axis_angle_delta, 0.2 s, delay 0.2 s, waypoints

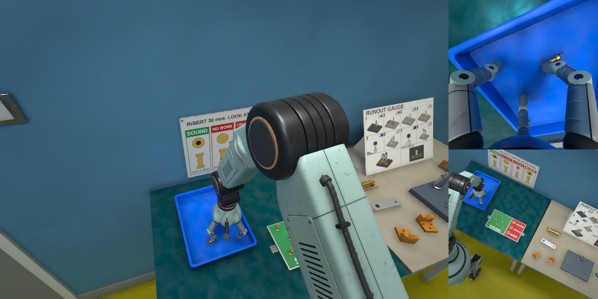R 453 47 29, -1 0 -100, 75 66 0, 71, tips 0 -44 147, 37 21 147, -38 22 146. Base. Camera 54 184 732, 74 -24 -63, -31 -95 0

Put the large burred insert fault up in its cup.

position: 0.0 0.2 0.8; rotation: -0.99 0.00 0.12 0.3; gripper: 6.8; thumb: 0.0 0.2 -0.2; index: -0.2 -0.1 0.0; middle: 0.2 -0.2 -0.4
